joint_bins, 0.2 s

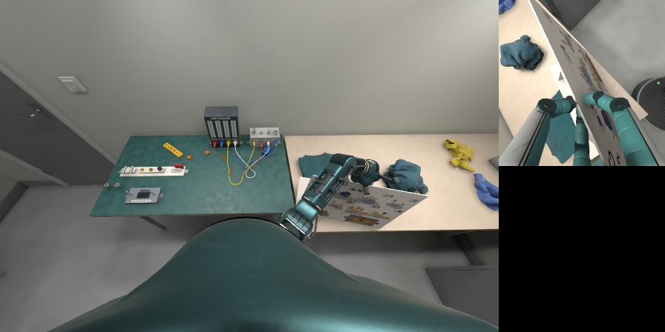R joints 48 31 81 -43 -58 -152, 376 -512 1083, -15 -48 -87, -26 86 -43, 0, tips 0 -8 152, 10 6 152, -5 3 151. Torso joints 832. Base. Camera 101 -6 1714, 55 -4 -83, -7 -100 0

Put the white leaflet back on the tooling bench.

128 131 139 133 118 118 2 128 128 128 128 128 128 128 128 128 128 128 128 128
